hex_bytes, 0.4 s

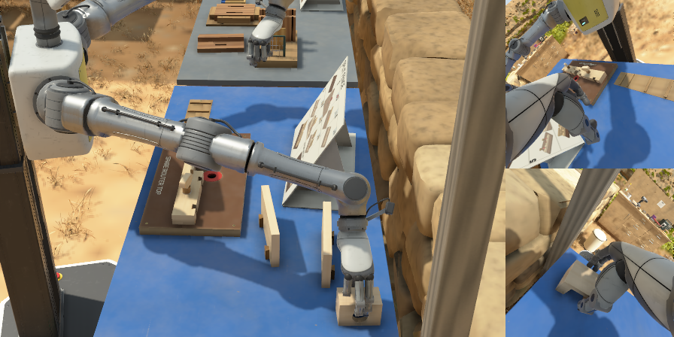R 220 1082 1163, 0 100 0, 1 0 -100, 71, tips 11 7 134, 25 94 135, 7 95 135, -11 43 71. L 12 949 2091, 0 100 0, 55 0 84, 19, tips 16 -25 122, 17 -76 124, 7 -47 80, -11 -44 71. Camera 1923, -1 54 84, 100 1 0

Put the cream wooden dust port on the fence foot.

80080080080080080068380984C7FF8007B18007FF7BE800800800800800800800800800800CFC800800800800800800800800800800800800
